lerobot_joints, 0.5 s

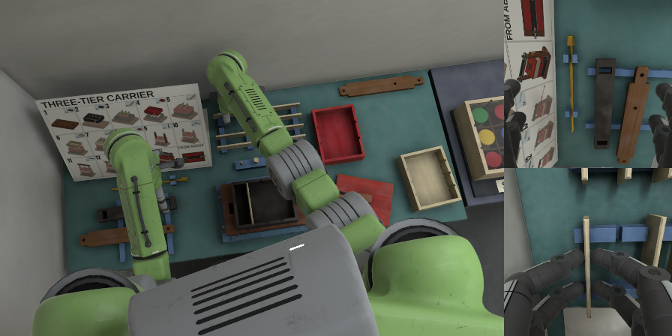R joints -21 36 12 35 30 -99 -129, 592 -6 37, 0 0 -100, -100 1 0, 7, tips 18 -11 146, 18 12 147, -18 11 147, -18 -13 146. L joints 2 -34 60 86 59 -147 57, 391 210 145, 0 0 -100, -100 0 0, 126, tips 18 74 147, 18 -74 147, -18 -74 147, -18 74 147. Torso joints 803. Base. Camera 94 4 1235, 26 -3 -96, -15 -99 -1
{"right_j1.pos": -20.5, "right_j2.pos": 35.9, "right_j3.pos": 11.8, "right_j4.pos": 34.6, "right_j5.pos": 30.4, "right_j6.pos": -98.9, "right_j7.pos": -128.8, "right_grip.pos": 5, "right_thumb_x.pos": 18.4, "right_thumb_y.pos": -11.2, "right_thumb_z.pos": 146.5, "right_index_x.pos": 18.4, "right_index_y.pos": 11.5, "right_index_z.pos": 146.8, "right_middle_x.pos": -18.4, "right_middle_y.pos": 11.5, "right_middle_z.pos": 146.8, "right_ring_x.pos": -18.4, "right_ring_y.pos": -12.7, "right_ring_z.pos": 146.1, "left_j1.pos": 2.2, "left_j2.pos": -33.6, "left_j3.pos": 59.7, "left_j4.pos": 86.5, "left_j5.pos": 59.4, "left_j6.pos": -147.1, "left_j7.pos": 57.4, "left_grip.pos": 100, "left_thumb_x.pos": 18.4, "left_thumb_y.pos": 74.0, "left_thumb_z.pos": 146.6, "left_index_x.pos": 18.4, "left_index_y.pos": -74.0, "left_index_z.pos": 146.6, "left_middle_x.pos": -18.4, "left_middle_y.pos": -74.0, "left_middle_z.pos": 146.6, "left_ring_x.pos": -18.4, "left_ring_y.pos": 74.1, "left_ring_z.pos": 146.6, "t1.pos": 803.0, "forward.pos": 0.0, "left.pos": 0.0, "turn_left.pos": 0.0}

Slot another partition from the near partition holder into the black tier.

{"right_j1.pos": -20.5, "right_j2.pos": 33.3, "right_j3.pos": 15.3, "right_j4.pos": 36.8, "right_j5.pos": 32.3, "right_j6.pos": -103.1, "right_j7.pos": -126.9, "right_grip.pos": 0, "right_thumb_x.pos": 18.4, "right_thumb_y.pos": -5.4, "right_thumb_z.pos": 146.3, "right_index_x.pos": 18.4, "right_index_y.pos": 5.2, "right_index_z.pos": 145.6, "right_middle_x.pos": -18.4, "right_middle_y.pos": 4.7, "right_middle_z.pos": 145.5, "right_ring_x.pos": -18.4, "right_ring_y.pos": -7.8, "right_ring_z.pos": 145.5, "left_j1.pos": 2.2, "left_j2.pos": -33.7, "left_j3.pos": 59.7, "left_j4.pos": 86.5, "left_j5.pos": 59.4, "left_j6.pos": -147.1, "left_j7.pos": 57.4, "left_grip.pos": 100, "left_thumb_x.pos": 18.4, "left_thumb_y.pos": 74.0, "left_thumb_z.pos": 146.6, "left_index_x.pos": 18.4, "left_index_y.pos": -74.1, "left_index_z.pos": 146.5, "left_middle_x.pos": -18.4, "left_middle_y.pos": -74.1, "left_middle_z.pos": 146.5, "left_ring_x.pos": -18.4, "left_ring_y.pos": 74.1, "left_ring_z.pos": 146.5, "t1.pos": 803.0, "forward.pos": 0.0, "left.pos": 0.0, "turn_left.pos": 0.0}
